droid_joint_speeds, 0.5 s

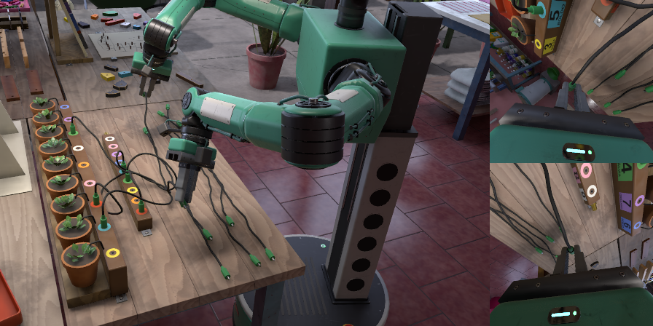R joints 102 26 -101 101 -98 92 -17, 609 -111 164, 24 -24 -94, 97 5 23, 13. L joints 118 60 -126 129 -111 101 19, 480 399 150, 17 58 -80, -68 -52 -52, 12. Torso joints 593. Camera 465 1272 803, -11 -84 -54, -99 8 8

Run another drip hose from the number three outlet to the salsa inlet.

[-0.10, -0.23, 0.22, -0.08, 0.01, -0.30, 0.66, 1.00, 0.17, 0.52, 0.19, -0.16, -0.02, -0.44, -0.34, 1.00, 0.000]
